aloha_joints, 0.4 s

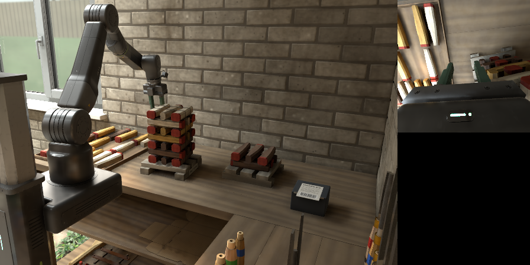R joints -13 44 70 -2 57 13, 670 68 253, 16 0 -99, 2 -100 0, 47. Torso joints 517. Base. Camera -689 -893 625, 84 45 -29, 48 -88 1
[-0.231, 0.766, 1.219, -0.043, 0.997, 0.235, 0.43, 0.517, 0.000, 0.000, 0.000]

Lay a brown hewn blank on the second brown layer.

[-0.404, 0.793, 1.266, -0.091, 0.895, 0.440, 0.43, 0.517, 0.000, 0.000, 0.000]
